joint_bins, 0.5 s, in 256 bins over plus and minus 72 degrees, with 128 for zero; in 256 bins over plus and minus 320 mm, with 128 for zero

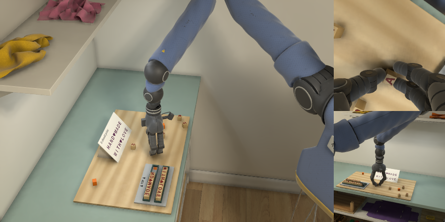R joints -14 116 -14 121 -51 8 41, 500 -624 836, 2 3 -100, 13 99 3, 11, tips 0 -18 177, 15 15 178, -15 17 179. Torso joints 621. Base. Camera 1017 576 1920, -36 -74 -57, -90 43 1

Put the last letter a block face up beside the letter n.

131 129 127 129 128 129 126 0 128 130 127 128 127 127 128 127 127 128 128 128 128
